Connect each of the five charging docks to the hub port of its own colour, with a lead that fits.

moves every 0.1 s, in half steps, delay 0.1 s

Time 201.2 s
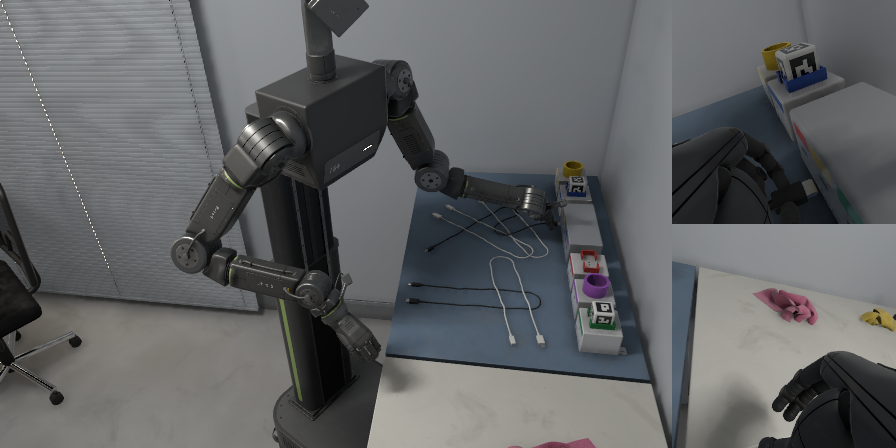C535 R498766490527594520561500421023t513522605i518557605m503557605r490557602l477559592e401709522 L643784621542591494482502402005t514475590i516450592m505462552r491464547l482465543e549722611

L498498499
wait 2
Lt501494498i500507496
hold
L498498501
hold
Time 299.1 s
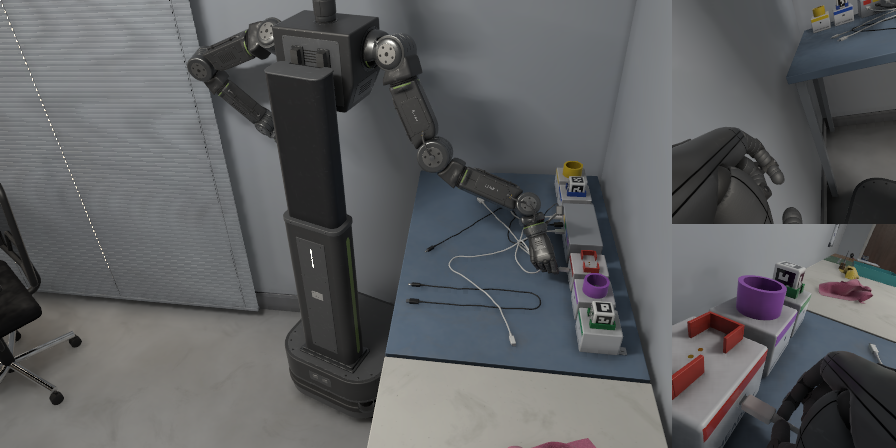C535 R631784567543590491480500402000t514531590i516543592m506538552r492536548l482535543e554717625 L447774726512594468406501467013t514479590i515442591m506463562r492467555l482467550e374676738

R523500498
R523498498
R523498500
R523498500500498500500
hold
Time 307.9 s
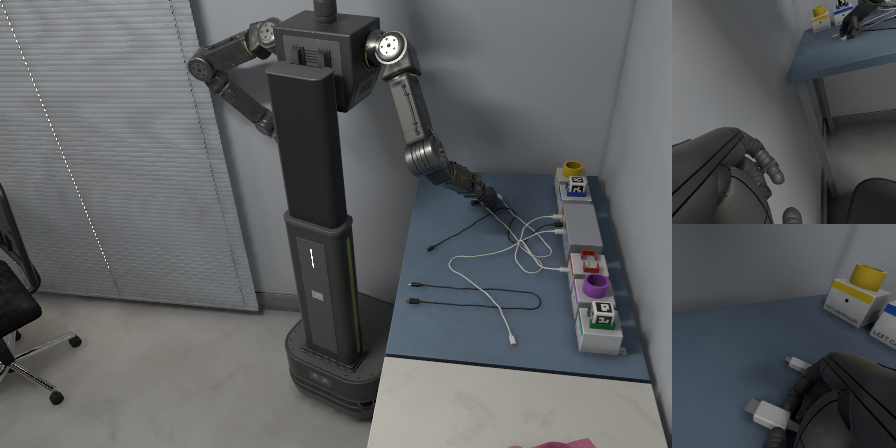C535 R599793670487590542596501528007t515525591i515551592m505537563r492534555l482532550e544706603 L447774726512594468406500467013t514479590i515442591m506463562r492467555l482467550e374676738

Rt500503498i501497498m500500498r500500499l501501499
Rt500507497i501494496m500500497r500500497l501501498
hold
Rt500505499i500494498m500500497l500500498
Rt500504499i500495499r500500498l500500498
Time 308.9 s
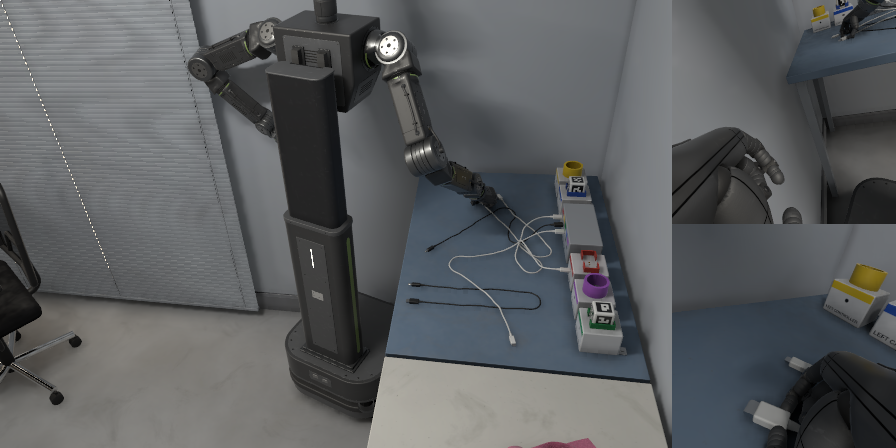C535 R598793670487590542596500528005t515526590i515550591m505537556r492534550l482533545e544706603 L447774726512594468406500467013t514479590i515442591m506463562r492467555l482467550e374676738

R499454498500504500500t501511495m500500498r499501498
R500438494500516500500t501506498i501493497l500501499
R498432484502530499500t500505498i501494497m500501498
R499434473502540499500t500507497i501493496m500501499r500501499
R500440460502546499500t501508497i502492496l500500499
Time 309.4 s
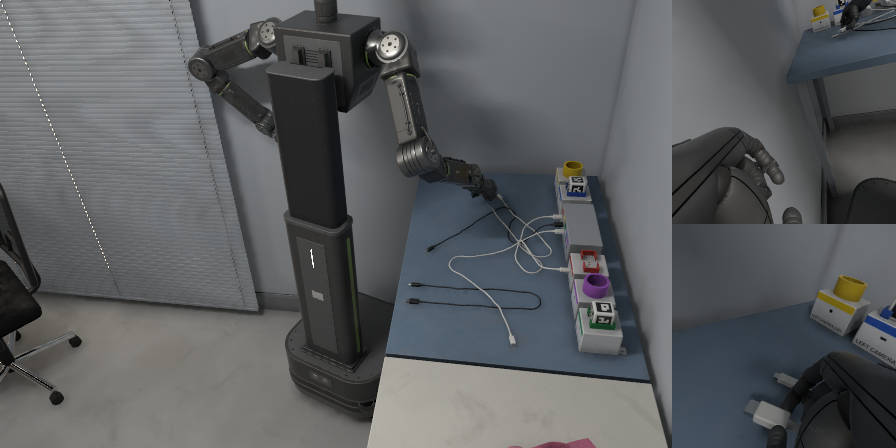C535 R599782668492590543599501516006t515526590i515550592m505538553r491535548l482535543e534704600 L447774726512594468406500467013t514479590i515442591m506463562r492467555l482467550e374676739

R501452449500548500500t501509496i502490495r500501499
R502462442500550500500t501511495i502489493
R502472435500550500500t501512495i502488493
R502478434500550500500t502513494i503488492
R501486432500550500500
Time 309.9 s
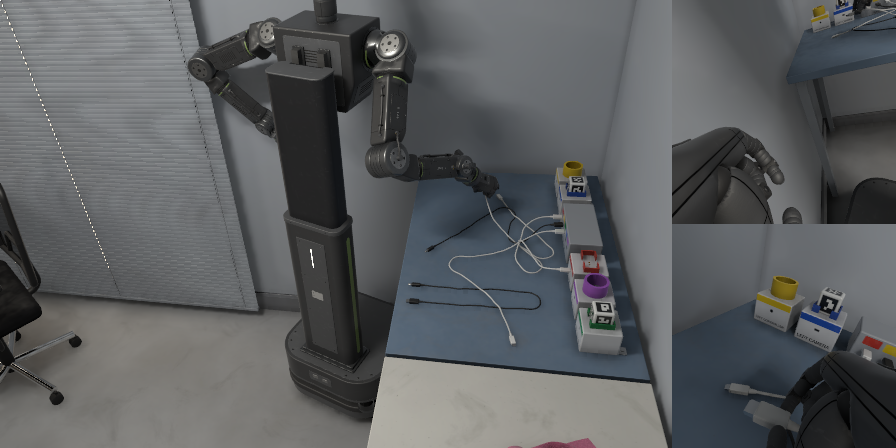C535 R599775658505590544599501486006t515526590i515550592m505538553r491536547l481535542e518706603 L447774726512594468406500467013t514479590i515442591m506463562r492467555l482467550e374676739

R502490429499550498500t501513494e431516546
R502494429499550498500e445512541
R502496429500550500500e457508534
R503498431500548500500e468506529
R503498431498548501500e475506524
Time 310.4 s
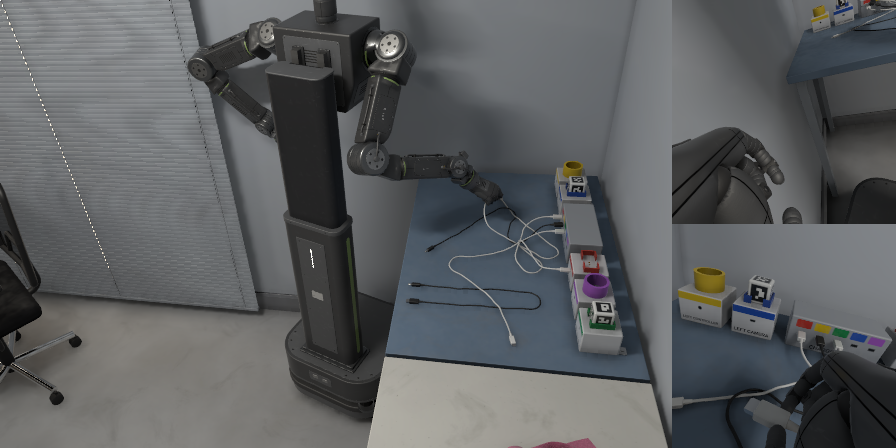C535 R600773643521590539587501451006t516526590i515550591m505538553r491536547l481535542e504709612 L447774726512594468406500467013t514479590i515442591m506463562r492467555l482467550e374676738

R505498430498548501500e482508521
R507498430497550499500e491508516
R509500431499550498500e498508513
R512500432499550498500e507508508
R517502434500550500500e517512505
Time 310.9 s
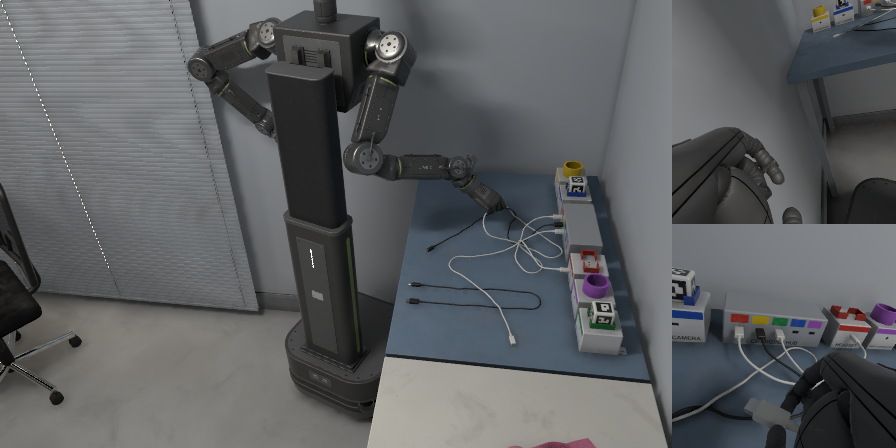C535 R601772630532590531569500428006t516526590i515550591m505538553r491536547l481535542e502709614 L447774726512594468406500467013t514479590i515442591m506463562r492467555l482467550e374676738

R522504437498550501500t500511495i502490494e528514501
R529508439498548501500t500512494i502488493e539516501
R534510441498548501500t500513494e543522512
R540512445500550500500t501514494i501486492e549532525
R544516450500550500500e555538535
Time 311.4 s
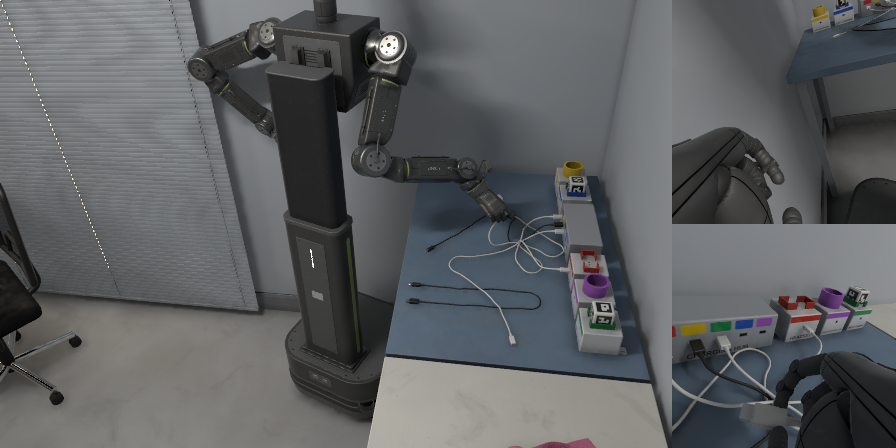C535 R606774617540590518541500409005t513526590i522549592m505538553r491536547l481535542e507712615 L447774726512594468406500467013t514479590i515442591m506463562r492467555l482467550e374676738

R550518456498550501500e564542543
R554520461498548501500e574540546
R556522467498548501500e583536549
R559524470498550501500e590532549
R561526474498550501500
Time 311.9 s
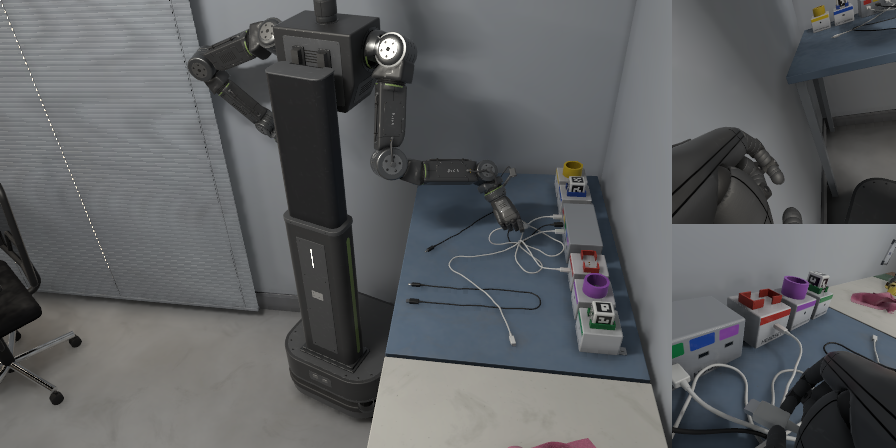C535 R616777608544590504509500400005t515526591i515549592m505538553r491536547l481535542e520720623 L447774726512594468406500467013t514479590i515442591m506463562r492467555l482467550e374676739

R561526476498548501500
R560526478498540501500
R557524482500532500500
R552524486500520500500
R543520489
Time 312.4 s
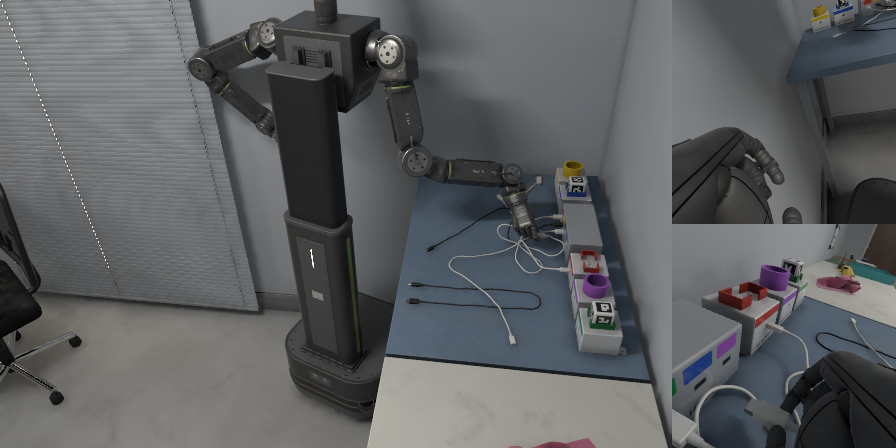C535 R628783603543590491480499402005t516526591i515549592m505538553r491536547l481535542e539723631 L447774726512594468406500467013t514479590i515442591m506463562r492467555l482467550e374676739

R528514494
R514506497
Rt500511495i502489495
Rt500507497i502493497
hold
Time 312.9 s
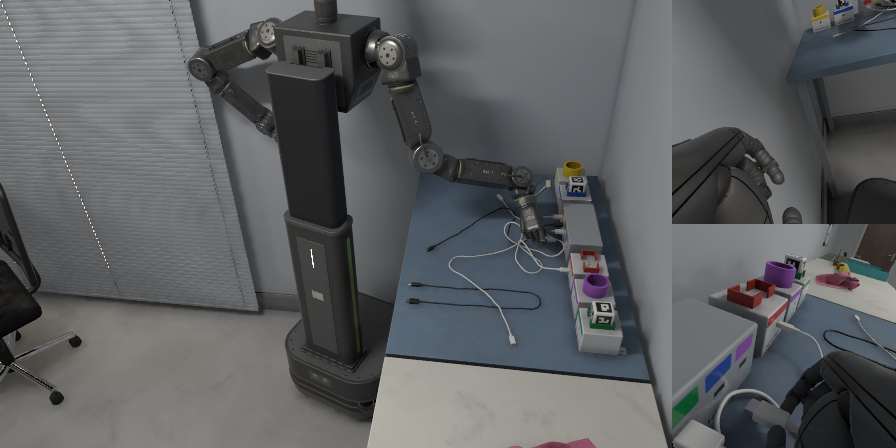C535 R633785602543590489478499403006t515526591i515549592m505538553r491536547l481535542e548722633 L447774726512594468406500467013t514479590i515442591m506463562r492467555l482467550e374676739

Rt500508497
Ri501492496
hold
R504498499
R509498497497500499500
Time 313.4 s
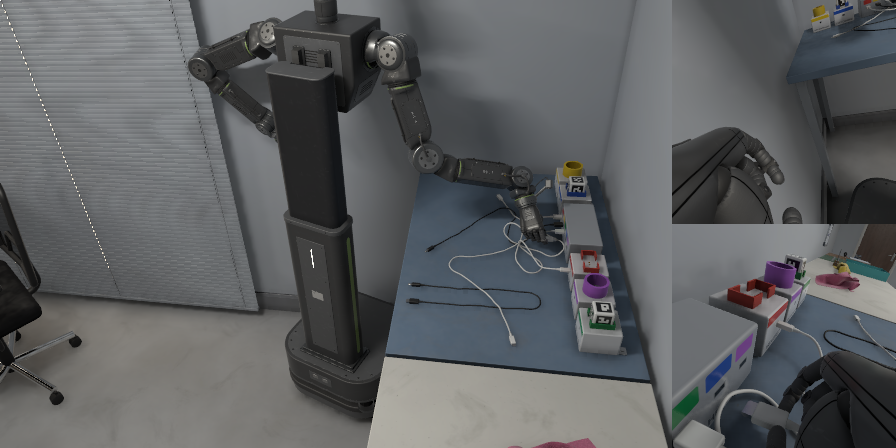C535 R633785602543590489478499403006t515526591i517549593m505538553r491536547l481535542e548722633 L447774726512594468406500467013t514479590i515442591m506463562r492467555l482467550e374676739

R517496494
R521496493497500497500
R521496493
R520498495497500497500
R514498497
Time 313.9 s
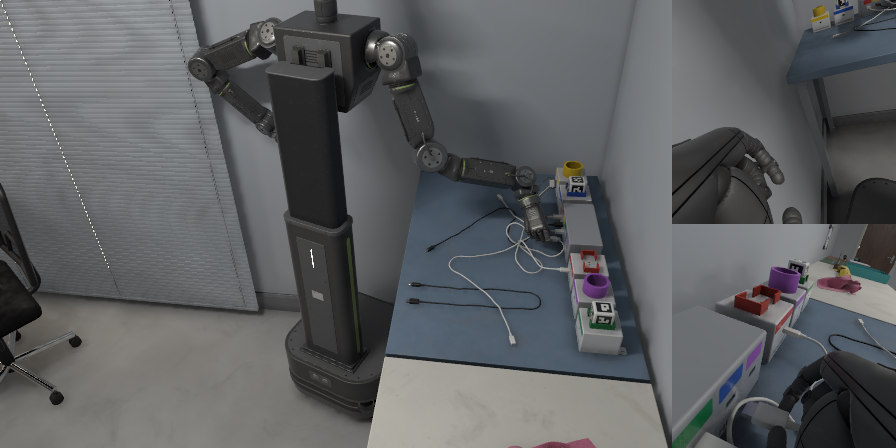C535 R636784601544589488478498403005t515526591i517550593m505538553r491536547l481535542e550722633 L447774726512594468406500467013t514479590i515442591m506463562r492467555l482467550e374676739

hold
hold
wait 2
R503500497503504501500
R505502496503506501500
R508502497
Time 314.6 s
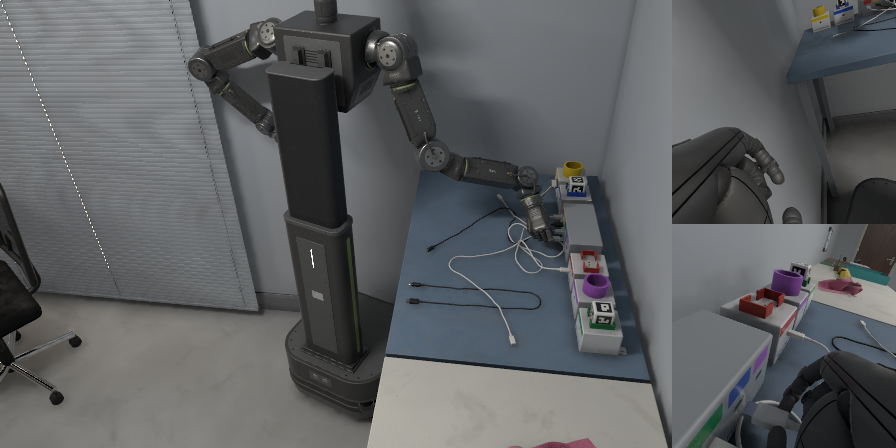C535 R637784601544589487477497403005t515526591i517550593m505538553r491536547l481535542e552721634 L447774726512594468406500467013t514479590i515442591m506463562r492467555l482467550e374676739

hold
R506500498
R508498497
R508498497
R508500497
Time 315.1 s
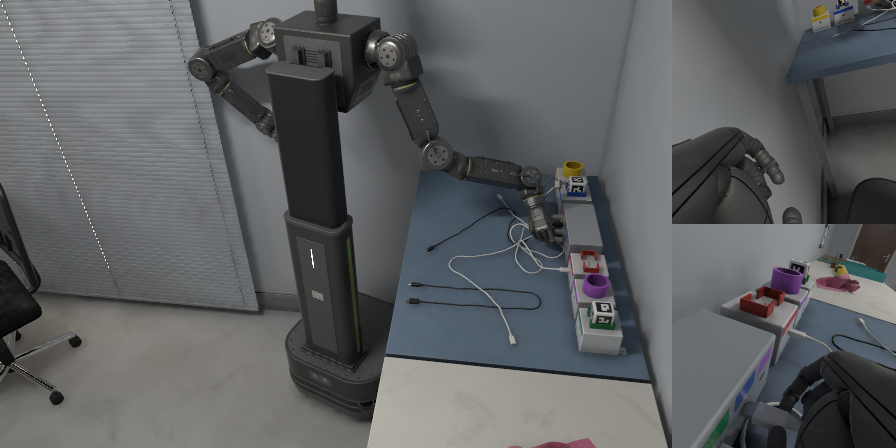C535 R639784600544589487475498403005t515526591i517550593m505538553r491536547l481535542e555721634 L447774726512594468406500467013t514479590i515442591m506463562r492467555l482467550e374676739

R506500498
Rt501509496i500491495
Rt502511495i501489494
Rt502512494i501488493
Rt502513494i502487492
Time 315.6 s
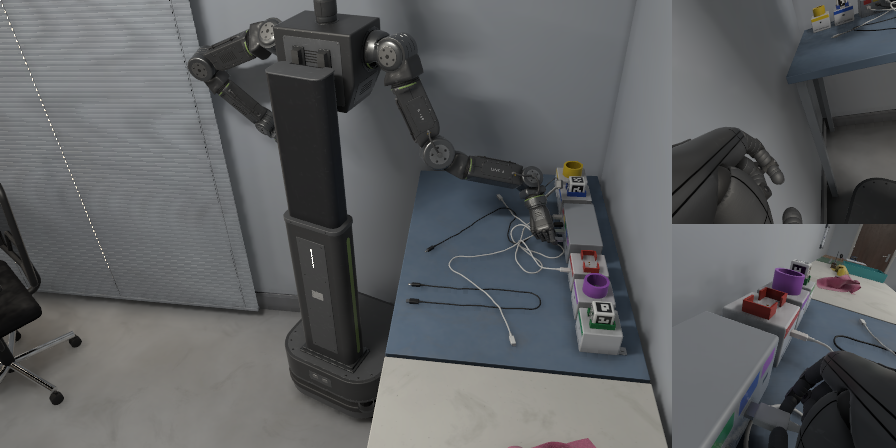C535 R640784600544589487475498403005t514526591i516550593m505538553r491536547l481535542e556720634 L447774726512594468406500467013t514479590i515442591m506463562r492467555l482467550e374676739

Rt503515493i502486491
Rt503513494i502487492
Rt503514493i502486491
Rt503515493i502485491
hold
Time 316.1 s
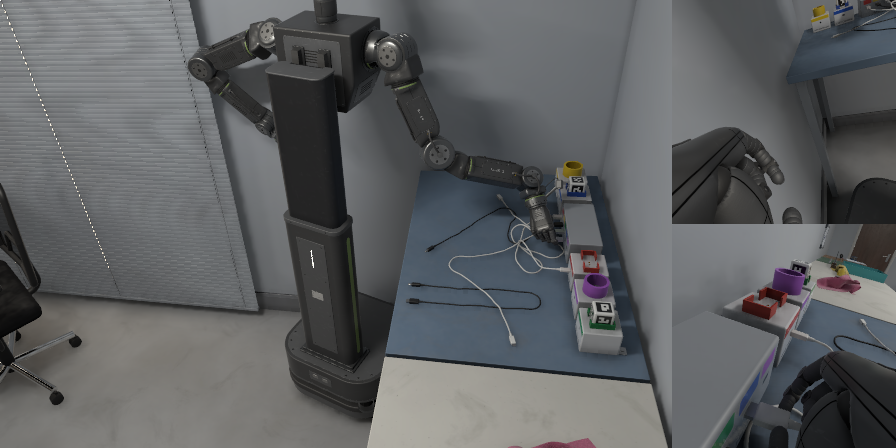C535 R640784600544589487475498403005t513526590i516550593m505538553r491536547l481535542e556720634 L447774726512594468406500467013t514479590i515442591m506463562r492467555l482467550e374676739

hold
Rt504519490i504482487
R502500499
R504500499t503515493i503485491
R506500498t504516492i504484489
R508500499t504518490i504482487
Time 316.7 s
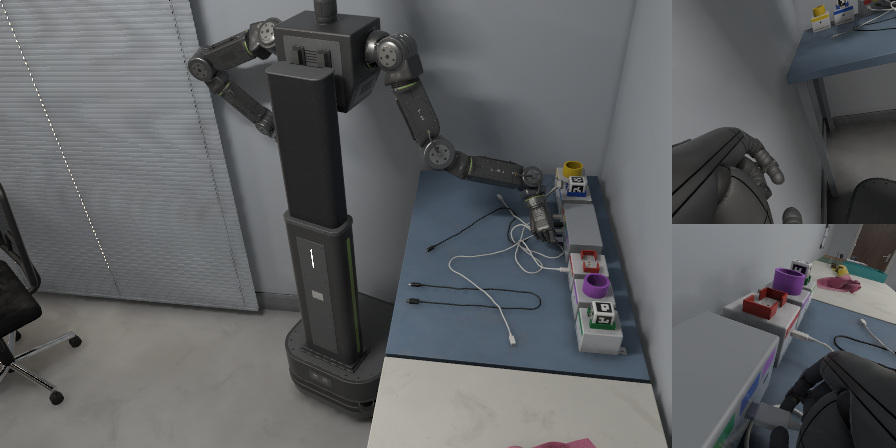C535 R640784600544589487475498403005t513526590i515550593m505538553r491536547l481535542e556720634 L447774726512594468406500467013t514479590i515442591m506463562r492467555l482467550e374676739

R510500499t504519490i504481487
hold
R508500499502500499500t505519490
R508500499i504481486
hold
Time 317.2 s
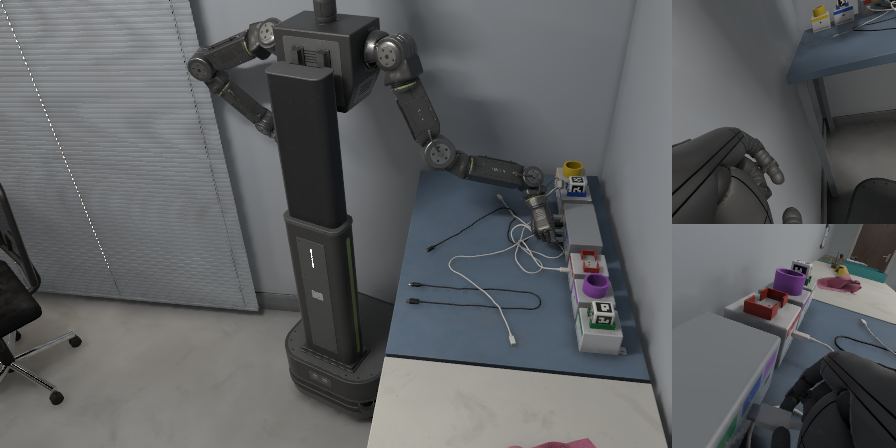C535 R640784600544589487475498403005t512527590i515550593m505538553r491536547l481535542e557720634 L447774726512594468406500467013t514479590i515442591m506463562r492467555l482467550e374676739

hold
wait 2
R504500499t507522487i505478483
R500500500t508527482i507475477
R496500501t508527481i507474476
Rt508528481
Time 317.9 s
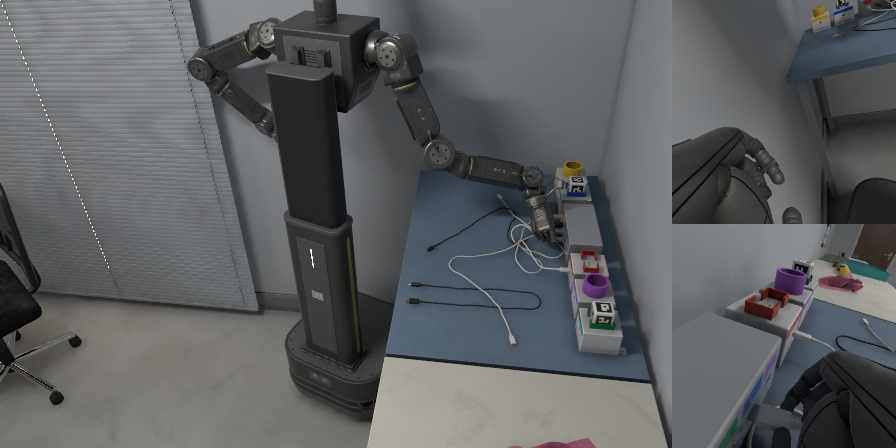C535 R640784600544589488475499403004t512527590i515550593m505538553r491536547l481535542e556720634 L447774726512594468406500467013t514479590i515442591m506463562r492467555l482467550e374676739

R496500499
Ri507473475
R499500498t507527480
R503500497
R506498498
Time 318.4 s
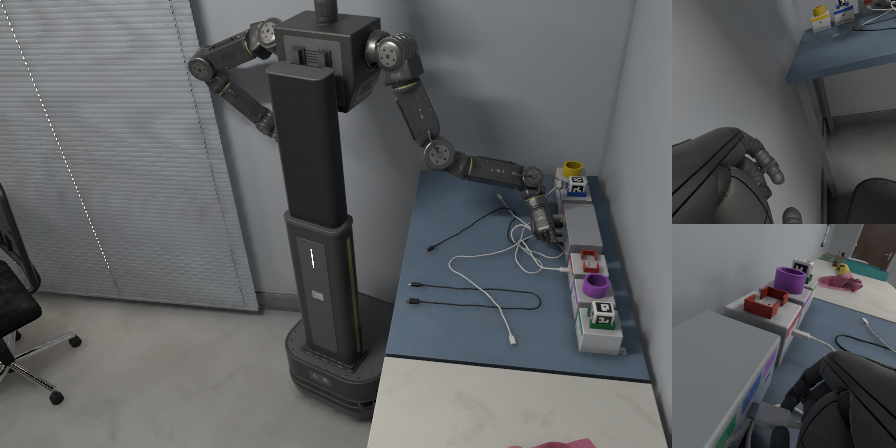C535 R640784600544589488475499403004t513528591i515550593m505538553r491536547l481535542e556720634 L447774726512594468406500467013t514479590i515442591m506463562r492467555l482467550e374676739

R509498497
hold
R511498496
hold
hold
